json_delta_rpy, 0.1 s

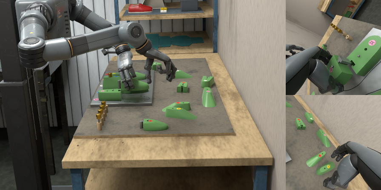R 562 -319 168, 1 0 -100, 94 35 1, 63, tips 16 6 124, 27 86 125, 6 86 124, -13 40 67. L 430 -147 97, 33 1 -94, -1 100 0, 60, tips 18 -6 124, 27 -85 125, 6 -81 125, -14 -43 56. Base. Camera 610 -1866 634, -7 94 -32, 100 6 -4

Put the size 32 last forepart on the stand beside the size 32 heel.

{"left": {"position": {"x": 0.0, "y": 0.7, "z": -2.0}, "grip": 0.47}}
